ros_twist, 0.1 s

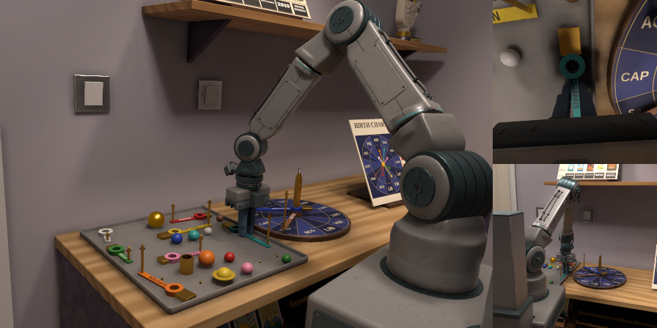R 523 -45 17, 0 0 -100, -12 -99 0, 12. Base. Camera -127 722 423, 64 -74 -22, -75 -66 6

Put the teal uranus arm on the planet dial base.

twist: {linear: {x: 0.000, y: 0.001, z: 0.070}, angular: {x: 0.00, y: 0.00, z: 0.00}}
gripper: {position: 0.000}
cmd_vel: {linear: {x: 0.000, y: 0.000}, angular: {z: 0.00}}
